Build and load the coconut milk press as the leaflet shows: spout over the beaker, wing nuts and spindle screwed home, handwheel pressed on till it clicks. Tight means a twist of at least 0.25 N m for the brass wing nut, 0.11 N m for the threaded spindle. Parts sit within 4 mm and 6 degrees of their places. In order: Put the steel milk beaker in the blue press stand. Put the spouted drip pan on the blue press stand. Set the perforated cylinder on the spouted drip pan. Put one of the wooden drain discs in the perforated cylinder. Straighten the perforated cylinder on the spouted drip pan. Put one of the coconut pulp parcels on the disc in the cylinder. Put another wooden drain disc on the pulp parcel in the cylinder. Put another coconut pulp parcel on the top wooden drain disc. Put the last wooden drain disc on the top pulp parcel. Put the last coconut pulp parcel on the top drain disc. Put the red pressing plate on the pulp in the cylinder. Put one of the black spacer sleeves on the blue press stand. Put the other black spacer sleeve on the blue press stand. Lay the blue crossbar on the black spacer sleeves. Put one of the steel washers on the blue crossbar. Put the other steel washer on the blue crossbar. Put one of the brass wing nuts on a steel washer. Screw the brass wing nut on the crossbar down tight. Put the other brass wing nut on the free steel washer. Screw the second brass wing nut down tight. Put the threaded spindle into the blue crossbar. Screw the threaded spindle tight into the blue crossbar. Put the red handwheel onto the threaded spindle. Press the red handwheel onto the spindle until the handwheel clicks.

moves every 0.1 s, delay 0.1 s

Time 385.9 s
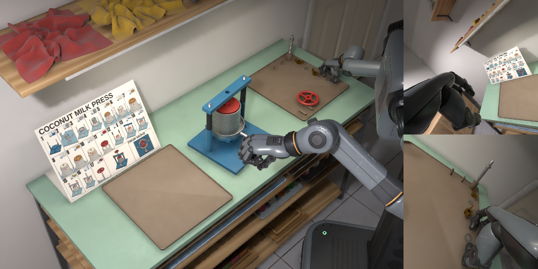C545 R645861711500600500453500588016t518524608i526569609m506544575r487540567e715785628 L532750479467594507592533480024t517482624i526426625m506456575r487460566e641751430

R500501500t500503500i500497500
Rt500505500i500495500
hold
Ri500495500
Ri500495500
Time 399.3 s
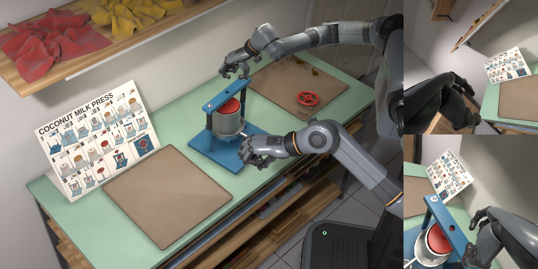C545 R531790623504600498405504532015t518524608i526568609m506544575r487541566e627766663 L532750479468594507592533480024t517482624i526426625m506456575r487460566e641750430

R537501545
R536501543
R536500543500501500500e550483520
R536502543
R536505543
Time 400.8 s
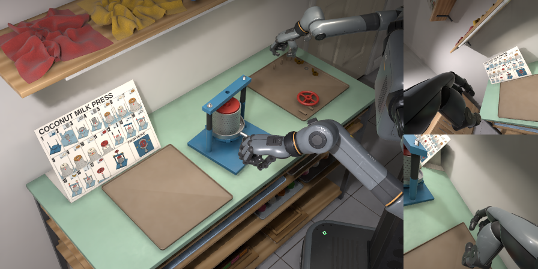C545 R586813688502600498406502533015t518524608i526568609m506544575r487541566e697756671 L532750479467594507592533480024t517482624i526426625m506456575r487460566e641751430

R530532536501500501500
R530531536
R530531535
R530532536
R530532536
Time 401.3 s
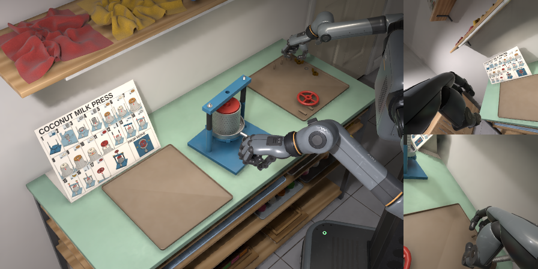C545 R603832709501600499405501533015t518524608i526568609m506544575r487541566e704757668 L532750479467594507592533480024t517482624i526426625m506456575r487460566e641751430

R530530536
R530531536500501500500
R529530535
R524529529
R515525518501500500500
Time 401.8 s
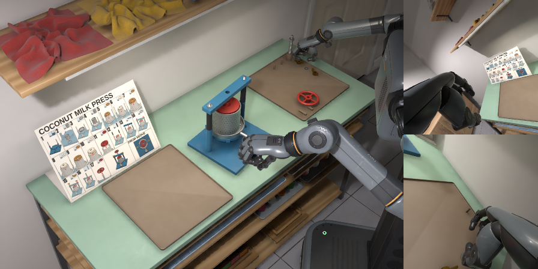C545 R618847727500600498406501534015t518524608i526568609m506544575r487541566e701759669 L532750479467594507592533480024t517482624i526426625m506456575r487460566e641751430

R508518508
R503508502
hold
R500500500
hold
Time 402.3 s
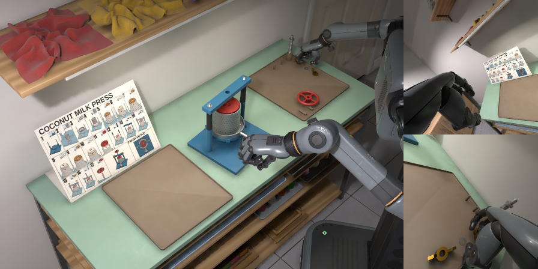C545 R622855731500600499406500533015t518524608i526568609m506544575r487541566e697764668 L532750479467594507592533480024t517482624i526426625m506456575r487460566e641751430

hold
hold
hold
hold
R500507499500500501500
R500515499
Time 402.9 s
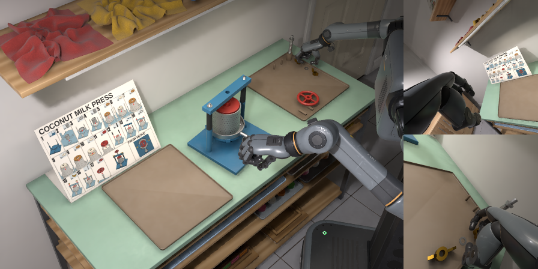C545 R622855732500600499406500533015t518524608i526568609m506544575r487541566e697764668 L532750479467594507592533480024t517482624i526426625m506456575r487460566e641751430

R500517500
R500514500
R499508500
hold
R501501500i500501500
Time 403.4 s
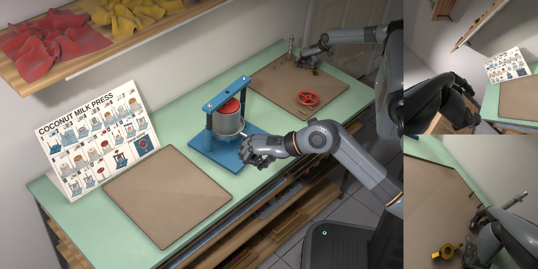C545 R622862732499600499406500534015t518524607i526568609m506544575r487541566e694769667 L532750479467594507592533480024t517482624i526426625m506456575r487460566e641751430

Rt500503500i500497500
Rt500505500i500495500
hold
Ri500495500
Ri500495500
Rt500501500
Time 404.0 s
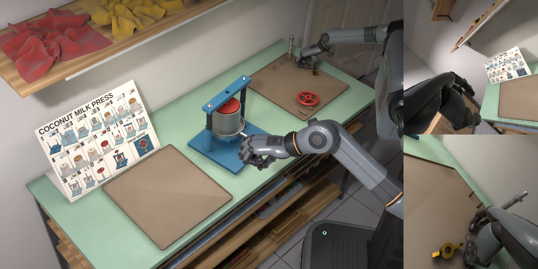C545 R622862732499600499406500534007t518529607i525562609m506544575r487541566e694769667 L532750479467594507592533480024t517482624i526426625m506456575r487460566e641751430

Rt500502500i500495500
Rt500498500i500499500
Rt500501499i500497499m500500499r500500499
Rt501505498i500495497m500500497r500500497
Rt501507498i500494497
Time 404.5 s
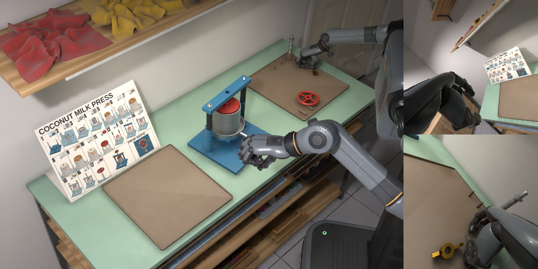C545 R622862732499600499406500534006t518529607i525559609m506544574r487541565e694769667 L532750479467594507592533480024t517482624i526426625m506456575r487460566e641751430

Rm500500497r500500497
Rt501508497i500492496m500500497r500500497
Rm500500497
Rm500500497r500500497
R500500500
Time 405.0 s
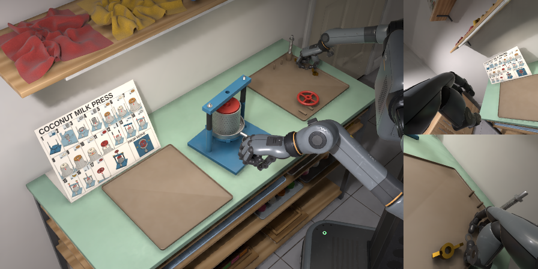C545 R622862731499600499406500534006t517529607i525559609m506544570r487541561e694769667 L532750479467594507592533480024t517482624i526426625m506456575r487460566e641751430

R500497500m500500497r500501497
R500493500
R499486500
R497480498500499500500t502508497m500500497r500501498
R490473489500498499500e511477506
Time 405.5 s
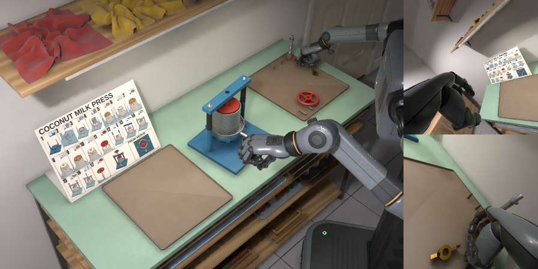C545 R621856731499600499406500533006t516529608i525559609m506544566r487542558e697766667 L532750479467594507592533480024t517482624i526426625m506456575r487460566e641751430

R483467479500498498500
R477463473500498498500
R475461470500497498500
R474459469500497497500
R474460470499497497500
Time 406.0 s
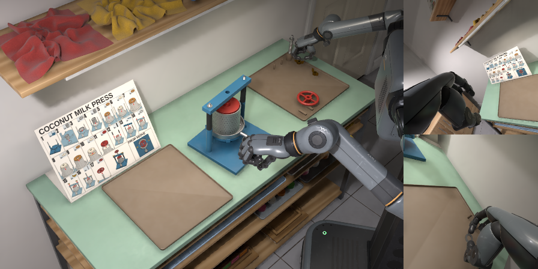C545 R610837717504600500404504529005t516529608i525559609m506544564r486542556e702752670 L532750479467594507592533480024t517482624i526426625m506456575r487460566e641751430

R474460470499497497500
R474460470499497497500
R474460470499497498500
R474460470499497498500
R474460470500497497500
